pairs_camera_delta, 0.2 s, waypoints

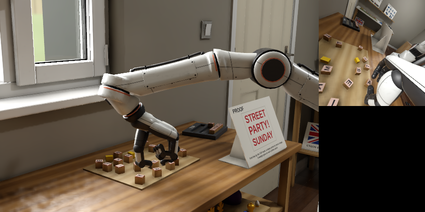R -8 189 1155, -1 97 22, 91 -9 41, 12, tips 24 43 155, 25 91 156, 9 62 105, -14 57 94, -30 55 84. Base. Camera 1218, 1 -98 -21

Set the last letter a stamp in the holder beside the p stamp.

position x=+2 y=+8 z=+5 rotation rx=-0.3 ry=-2.0 rz=-0.1 grip=-1 thumb thumb_x=+0 thumb_y=+1 thumb_z=-1 index index_x=+0 index_y=+0 index_z=+0 middle middle_x=+0 middle_y=+0 middle_z=+0 ring ring_x=+0 ring_y=+0 ring_z=+0 little little_x=+0 little_y=+0 little_z=+0 | base forward=+0 left=+0 turn_left=+0.0
